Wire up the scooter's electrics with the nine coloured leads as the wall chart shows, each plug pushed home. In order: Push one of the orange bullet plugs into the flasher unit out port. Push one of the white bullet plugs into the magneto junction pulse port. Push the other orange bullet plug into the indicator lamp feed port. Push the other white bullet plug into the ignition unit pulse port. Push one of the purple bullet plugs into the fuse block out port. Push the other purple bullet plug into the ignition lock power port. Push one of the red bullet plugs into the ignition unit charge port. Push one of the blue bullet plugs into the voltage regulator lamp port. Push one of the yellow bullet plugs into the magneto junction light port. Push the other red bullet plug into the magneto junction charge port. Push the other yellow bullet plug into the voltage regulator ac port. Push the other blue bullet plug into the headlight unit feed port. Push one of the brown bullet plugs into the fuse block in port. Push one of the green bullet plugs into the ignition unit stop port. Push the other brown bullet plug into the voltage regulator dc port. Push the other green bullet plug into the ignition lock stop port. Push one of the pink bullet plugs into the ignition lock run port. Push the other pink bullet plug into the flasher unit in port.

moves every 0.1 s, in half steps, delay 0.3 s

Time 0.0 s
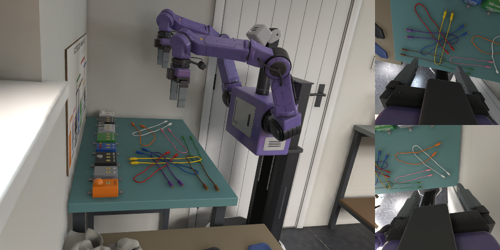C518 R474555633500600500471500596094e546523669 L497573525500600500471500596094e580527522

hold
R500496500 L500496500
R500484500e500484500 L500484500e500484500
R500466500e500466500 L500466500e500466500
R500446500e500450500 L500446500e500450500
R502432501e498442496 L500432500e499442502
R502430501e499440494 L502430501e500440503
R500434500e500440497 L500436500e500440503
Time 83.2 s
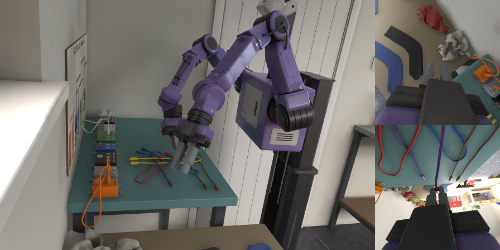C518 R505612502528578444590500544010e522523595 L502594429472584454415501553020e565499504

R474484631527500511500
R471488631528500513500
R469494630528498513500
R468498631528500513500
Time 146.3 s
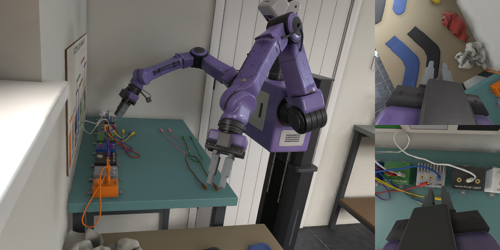C518 R429615599460589477449499586020e518543658 L525594414480584449408501538020e574499499

R527500486543434460500
R524508486547434464500
R521512486551434469500
R518518491554436474500
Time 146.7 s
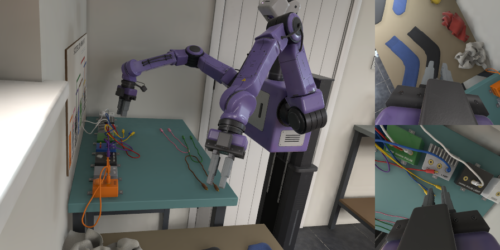C518 R434613598489599487423500564020e511541648 L525594414480584449408501538020e574499499

R512520494555436480500
R507524501557436484500e474512417
R503524503557436490500e478514428
R499526504558436495500
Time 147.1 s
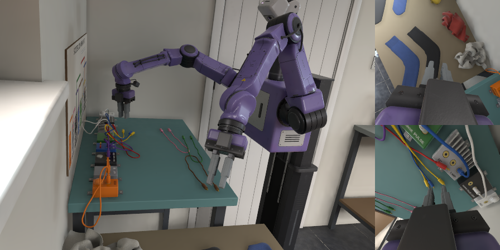C518 R437615596506599513406502533020e504540632 L525594414480584449408501538020e574499499

R498528506557438500500
R495532509544450503500
R497534510532464502500
R498526509519480502500
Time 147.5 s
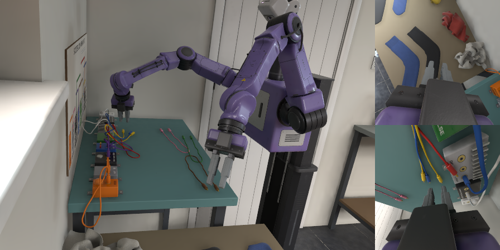C518 R437619596502590544400502500020e500541621 L525594414480584449408501538020e574499499

hold
R499506502
R500502500
hold
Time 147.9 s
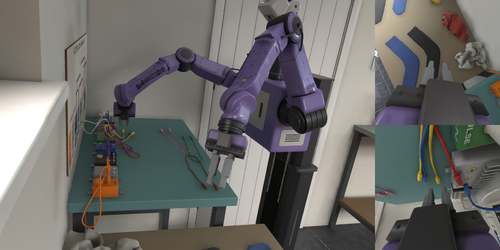C518 R437624598491581558402503481020e499543615 L525594414480584449408501538020e574499498

hold
R497514507499500504500
R493528515498500506500
R493540518
R495544516499500504500
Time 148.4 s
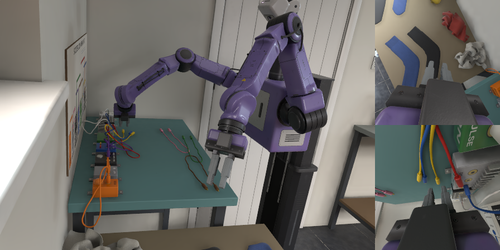C518 R437624598490580559402503480020e499543615 L525594414480584449408501538020e574499498

R497538510
R498530506e494520501
R499518502e496516502
hold
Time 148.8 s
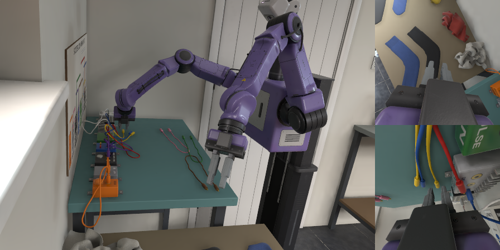C518 R436629600488580558402500480020e499545616 L525594414480584449408501538020e574499498

hold
hold
hold
R500500500500500500480
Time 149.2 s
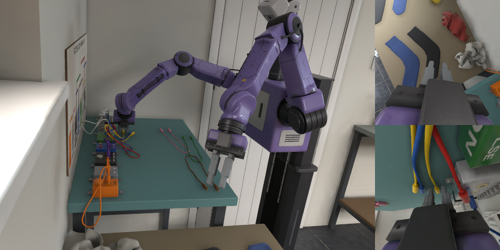C518 R435633601488580558402500480020e498547616 L525594414480584450408501538020e574499499

hold
hold
hold
hold
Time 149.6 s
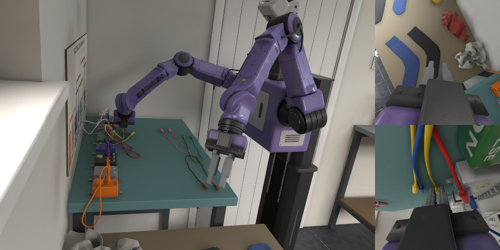C518 R435633601488580558402499480010e498548616 L525594414480584449408501538020e574499499

hold
hold
R502480501498502499500
R502458501494508498500
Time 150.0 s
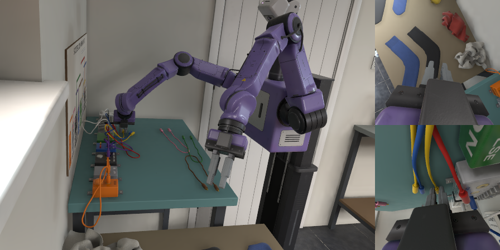C518 R435633601488580558402499480010e498548616 L525594414480584449408501538020e574499499

R500436503480522496500
R501428506465538495500
R500428510453552498500
R497432513446558500500
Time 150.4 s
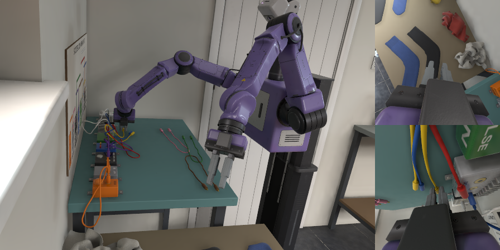C518 R436630601489581557402500482010e499546617 L525594414480584449408501538020e574499499

R493438518442562505500e522484575
R488442521441562509500e526492583
R484448526443564513500e531498589
R479452529444564519500
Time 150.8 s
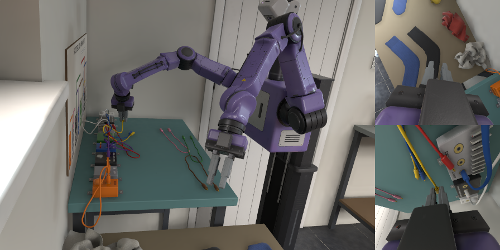C518 R435619602502593537400499508010e501542623 L525594414480584450408501538020e574499499

R475460537447564524500
R471464539449564528500
R469470542452562533500
R465474543455562536500
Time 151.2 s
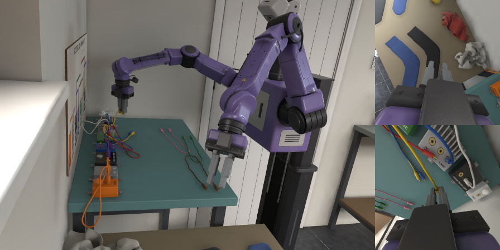C518 R433611606502600506409500541010e505541636 L525594414480584450408501538020e574499498

R462478544457562540500
R461482545462562544500
R459488547464562548500e564538580
R458494546470562550500e561542570
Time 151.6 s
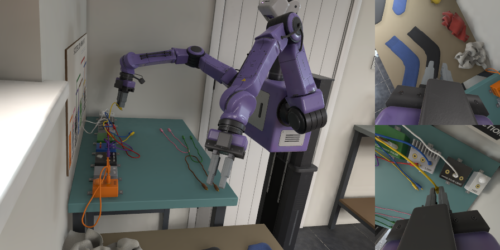C518 R428606613483597484428499570010e513541651 L525594414480584450408501538020e574499498

R456506544474564554500
R456516542479564555500
R459536531483560556500
R464548519488554552500
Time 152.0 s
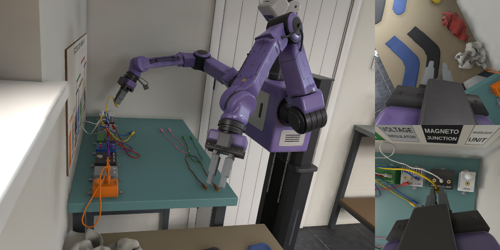C518 R421605620453585478456499590010e523546663 L525594414480584450408501538020e574499498

R474558507491538539500
R482558500494522526500
R488548498497510513500
R493538499
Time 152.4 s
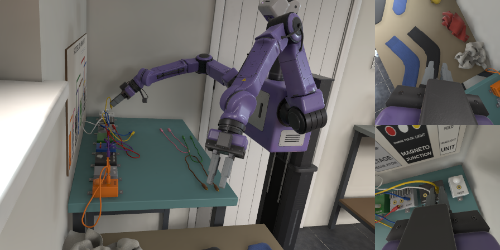C518 R415610626426567491488499599010e527551668 L525594414480584449408501538020e574499499

hold
R499512502
hold
hold
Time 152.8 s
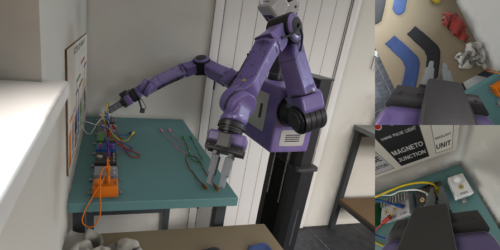C518 R413617625421560495494501600010e525553667 L525594414480584449408501538020e574499499

R500500500
hold
hold
hold
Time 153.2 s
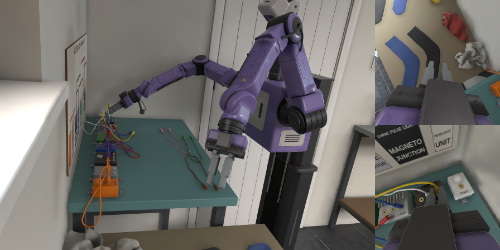C518 R413618626420560495495501600010e524553666 L525594414480584449408501538020e574499499

hold
R498502499502500501500
R498504499
R498510499
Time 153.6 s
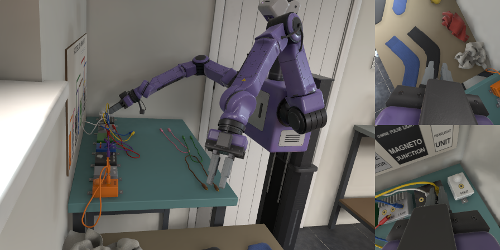C518 R413618626420560495495500600010e524553666 L525594414480584449408501538020e574499499

R498514499
R500516500
R500516500
R500514500
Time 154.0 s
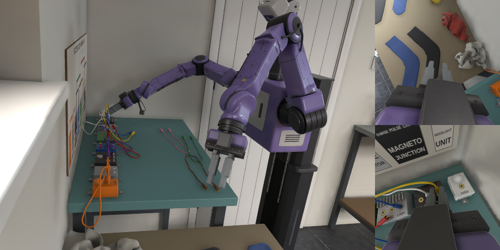C518 R412619625420560496495500600010e523553666 L525594414480584449408501538020e574499499

hold
hold
hold
hold
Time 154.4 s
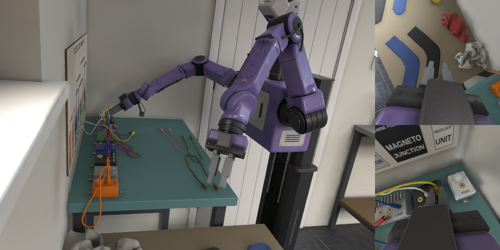C518 R412621625420559496495500600010e523554666 L525594414480584450408501538020e574499499

R500514500
R500520500
R500528500
R500534500
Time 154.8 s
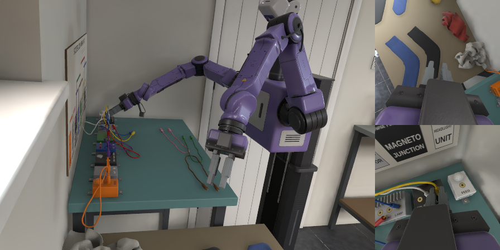C518 R412621625420560496495500600010e523554666 L525594414480584450408501538020e574499499

hold
hold
hold
hold
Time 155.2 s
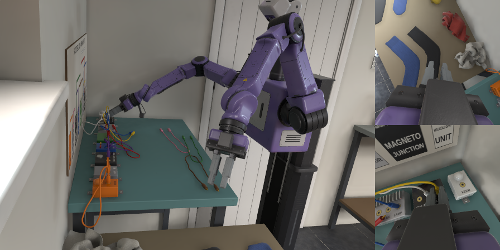C518 R413623625419558496495499600010e522554665 L526594414479584450408500538020e574499499

hold
R500512500
R500504500
R500502500
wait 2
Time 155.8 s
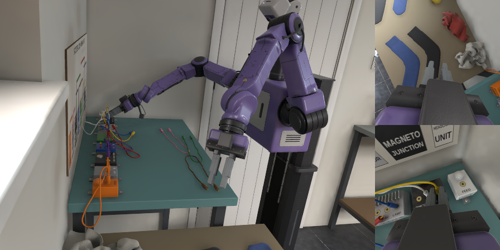C518 R412623625419558496495499600010e522555665 L526594414480584450408500538020e574499499

R500502500498500499510
R500502500500500500506
R502498501500500497500
R520486504501500483500
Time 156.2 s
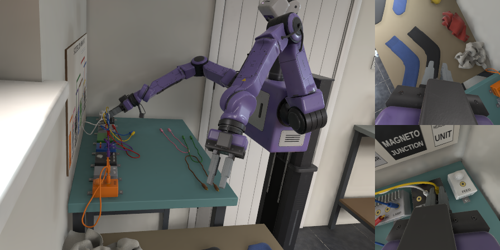C518 R412623625420560496495500600010e522554665 L525594414480584449408501538020e574499499

R543474504501502464500e516466505
R564462498503502443500e514450499
R577456488504500428500
R576454469506490420500
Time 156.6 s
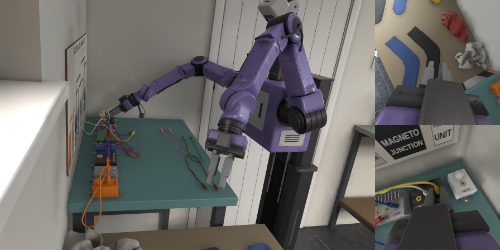C518 R413623626421561496495500600016e523554665 L525594414480584449408501538020e574499499

R569456453506478417505
R553462445506460425500
R537468445508442437500
R526476449510430446500e443492431
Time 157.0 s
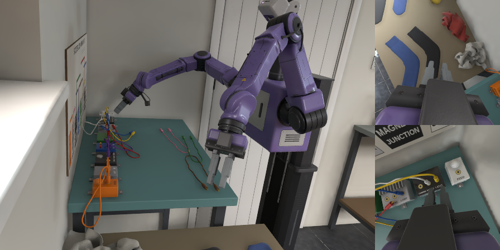C518 R423617625444583498496499600016e524546664 L525594414480584449408501538020e574499499

R518482453513424452500e441500424
R511486455517422457500e438504414
R508488455522422461500e439506407
R505490453522420469500
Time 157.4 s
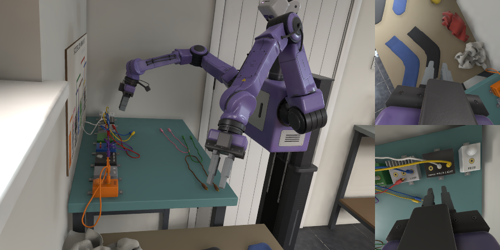C518 R430611618478597493471500596021e517540655 L525594414480584449408501538020e574499499

R505490453522418476500
R503492451515416484500
R500494449509414492500
R499496448503412497500
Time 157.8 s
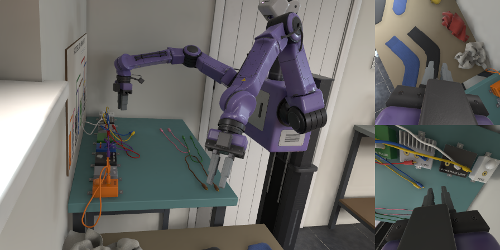C518 R431609611502600500434501576021e507541641 L525594414480584449408501538020e574499499

R497498446500412500500e490510481
R496500445499412502500e492514488
R496502445499412502500
R494504444499412502500
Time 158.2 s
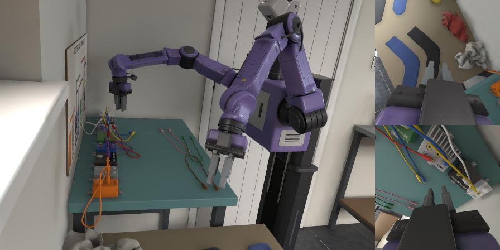C518 R431608602506599509406503533021e503542632 L525594414480584449408501538020e574499498

R493506442499412502500
R492516440497418500500
R491528438497426500500
R492538450497448500500
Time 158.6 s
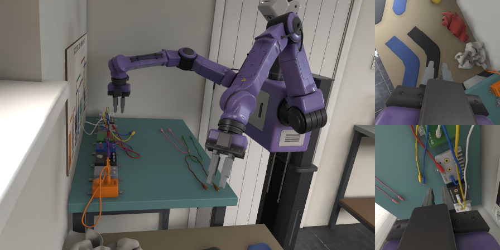C518 R431608595502600510400503492021e502543631 L525594414480584449408501538020e574499499

R492542468
R496532486
R498520496
hold
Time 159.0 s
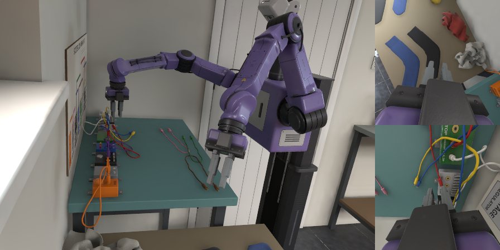C518 R429612585498600508412503453021e500546626 L525594414480584449408501538020e574499499

hold
hold
R494514508500498503500
R490528515501498506500e498516512
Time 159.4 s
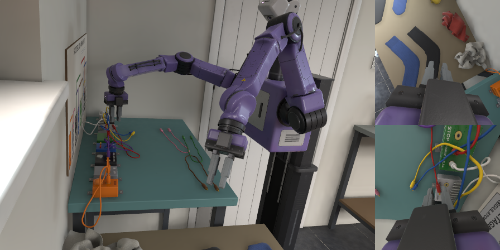C518 R429616584498600508414502448021e499548625 L525594414480584449408501538020e574499499

R488544518502498507500e497522510
R490548515e495524506
R494542508e494522501
R496532505
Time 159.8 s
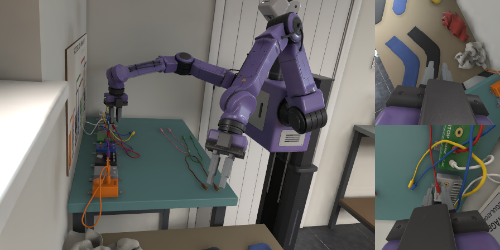C518 R428618585496600508415501448021e499549625 L525594414480584450408501538020e574499498

R500520500
hold
hold
hold
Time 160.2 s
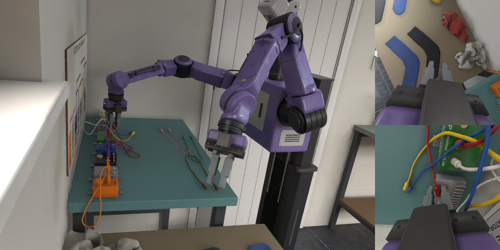C518 R427625586494599509415500448021e499552626 L525594414480584450408501538020e574499499

hold
R500500500500500500479
hold
hold
hold
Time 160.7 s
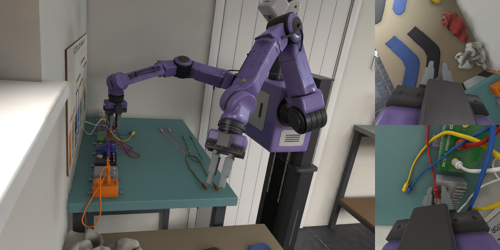C518 R427626586494599509415500448021e499553626 L525594414480584449408501538020e574499499

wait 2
R511488514498502499500
R523478529497506497500
R537482553494516495500
R543494571489522494500
